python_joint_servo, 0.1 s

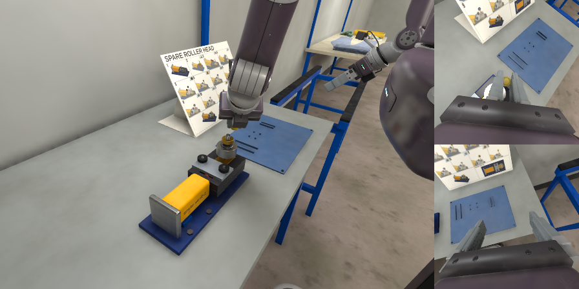R joints 73 23 51 115 -59 -47 169, 277 -412 204, 68 -7 -73, -11 -99 -1, 94. L joints -16 21 75 71 128 32 16, 437 -18 158, 37 -54 -76, -82 -57 0, 18. Torso joints 926. Base. Camera 175 482 448, 45 -71 -54, -83 -56 6
right.servo_j([1.268, 0.405, 0.882, 2.012, -1.024, -0.825, 2.955])
right.gripper.move(0.094)
left.servo_j([-0.281, 0.362, 1.304, 1.247, 2.228, 0.556, 0.280])
left.gripper.move(0.018)
torso.move(0.926)
base.move(0.000, 0.000, 0.000)

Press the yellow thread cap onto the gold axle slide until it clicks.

right.servo_j([1.267, 0.406, 0.881, 2.011, -1.024, -0.824, 2.956])
left.servo_j([-0.221, 0.268, 1.350, 1.310, 2.280, 0.550, 0.257])
left.gripper.move(0.000)
